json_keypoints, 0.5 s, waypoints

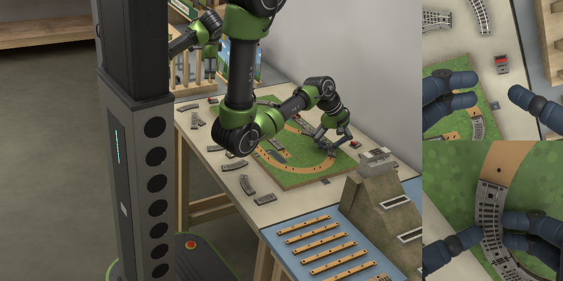R 472 -213 874, 2 -1 -100, -87 49 -3, 17, tips 0 -18 129, 12 16 131, -12 16 131. L 300 270 974, 0 0 -100, 50 87 0, 28, tips 0 23 130, 12 -22 131, -12 -22 131. Base. Camera -514 -960 1663, 47 69 -55, 84 -54 4
{"right": {"points": [469.6, -211.7, 994.1, 488.3, -221.9, 874.6, 456.4, -203.8, 873.7], "thumb": [0.0, -17.7, 129.3], "index": [11.5, 16.1, 131.0], "middle": [-11.5, 16.1, 131.0]}, "left": {"points": [299.6, 270.3, 1094.4, 311.7, 291.2, 974.4, 287.7, 249.6, 974.4], "thumb": [0.0, 23.3, 129.8], "index": [11.5, -21.8, 130.9], "middle": [-11.5, -21.8, 131.1]}, "base": [0.0, 0.0, 0.000]}

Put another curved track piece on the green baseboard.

{"right": {"points": [469.5, -211.7, 993.6, 493.3, -224.8, 874.2, 451.2, -200.9, 873.1], "thumb": [0.0, -25.0, 129.4], "index": [11.5, 23.7, 131.0], "middle": [-11.5, 23.7, 131.1]}, "left": {"points": [299.7, 270.2, 1093.7, 311.9, 291.1, 973.7, 287.9, 249.4, 973.7], "thumb": [0.0, 23.4, 129.7], "index": [11.5, -21.9, 130.9], "middle": [-11.5, -21.9, 131.0]}, "base": [0.0, 0.1, 0.000]}
